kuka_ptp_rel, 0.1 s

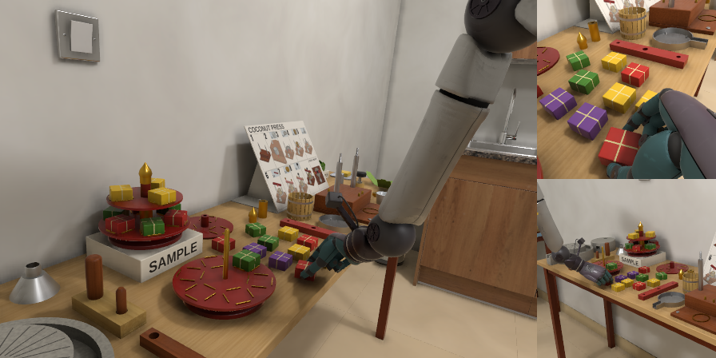R joints 26 66 7 98 5 -36 45, 636 -178 24, 57 30 -76, 47 -88 0, 23, tips 15 19 124, 15 70 125, 6 43 69, -10 40 62, -21 39 56. Torso joints 729. Base. Camera 221 415 395, 66 -71 -25, -72 -69 7

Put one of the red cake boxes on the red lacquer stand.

PTP_REL {A1 -1.67, A2 -1.83, A3 -0.30, A4 2.70, A5 3.06, A6 -1.20, A7 -0.43}
GRIP(7.9)
SET_middle({middle_x 0.0, middle_y 0.0, middle_z -1.0})
SET_ring({ring_x 0.1, ring_y -0.1, ring_z -1.2})
